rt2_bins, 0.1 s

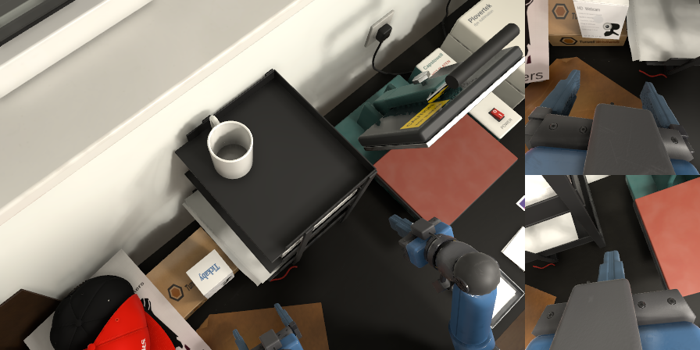R 553 -285 916, 70 -10 -71, -14 -99 0, 0. L 593 79 853, 70 -12 -71, -17 -99 0, 94. Camera 555 106 1891, 26 -23 -94, -66 -76 0

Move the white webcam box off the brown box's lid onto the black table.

0 128 128 128 128 128 128 255 132 128 128 128 128 130 0
